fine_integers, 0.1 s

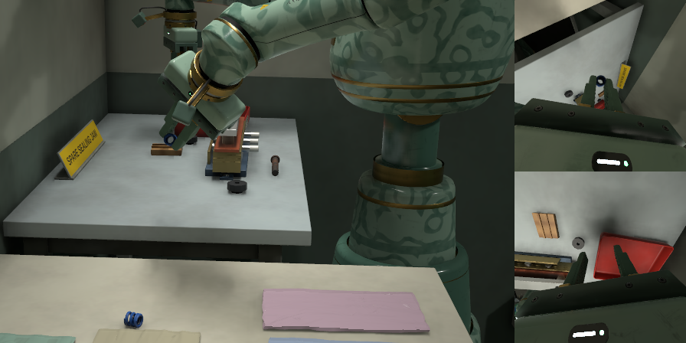R 448 -290 917, 1 -1 -100, 35 -94 1, 48. L 387 288 941, 45 -53 -72, 71 -27 65, 16. Base. Camera 249 1390 1202, 2 -96 -27, -100 -2 3
44768,-29036,91741,30794,5541,59,4841,38696,28811,94086,20336,12236,1526,1563,0,0,0

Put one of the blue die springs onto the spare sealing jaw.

44762,-29033,91747,30800,5540,65,4841,39560,23285,95060,21944,9230,2647,40,0,2,-1
